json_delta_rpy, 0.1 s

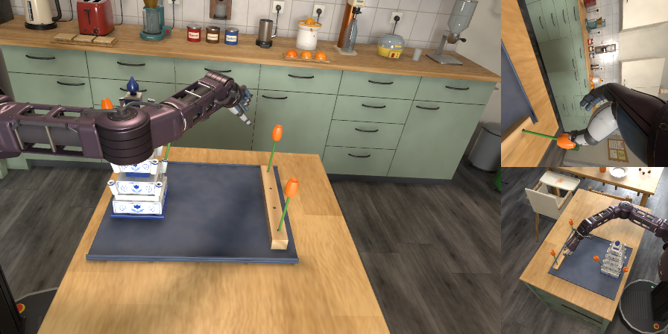R 676 -71 1104, 65 2 -76, 16 97 16, 46, tips 13 10 104, 20 68 105, 5 69 105, -8 34 55, -18 33 50. Base. Camera 294 -925 1534, 37 76 -54, 92 -38 9

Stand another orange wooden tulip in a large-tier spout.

{"arm": {"position": {"x": 17.5, "y": -2.4, "z": -8.6}, "rotation": {"roll": 0.4, "pitch": -1.6, "yaw": -2.1}, "grip": 0.56}}
